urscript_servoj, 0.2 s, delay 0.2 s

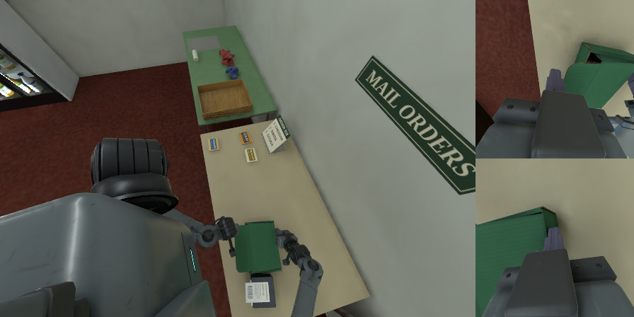R joints 27 1 -46 34 -45 -20 5, 410 31 89, -3 52 -85, 94 -28 -20, 0. L joints -30 14 -42 112 48 -76 70, 158 117 188, 0 0 -100, 96 -28 0, 0. Torso joints 770. Base. Head 70 62. Camera 182 60 1063, 16 44 -89, 94 -35 0
servoj([0.4717, 0.0158, -0.8034, 0.5964, -0.7874, -0.3408, 0.0850]) # right
rq_move(255) # right
servoj([-0.5262, 0.2515, -0.7376, 1.9574, 0.8345, -1.3282, 1.2260]) # left
rq_move(255) # left
set_torso([0.770])
set_base([0.000, 0.000, 0.0000])
set_head([1.2178, 1.0867])

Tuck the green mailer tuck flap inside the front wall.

servoj([0.4714, 0.0154, -0.8031, 0.5954, -0.7885, -0.3401, 0.0854]) # right
servoj([-0.4683, 0.1867, -0.7011, 1.8831, 0.8118, -1.3439, 1.1988]) # left
set_base([0.000, 0.000, -0.0001])
